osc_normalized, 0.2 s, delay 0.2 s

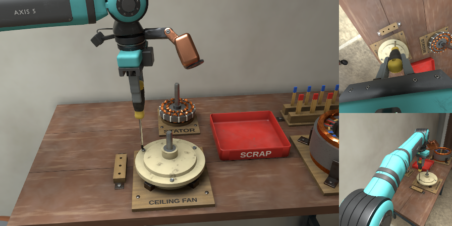R 542 279 234, 4 1 -100, -20 98 0, 31. Camera 841 -394 639, -26 80 -53, 95 30 -3

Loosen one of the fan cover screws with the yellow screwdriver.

[0.003, 0.000, 0.004, -0.015, 0.000, -0.649, 0.61]
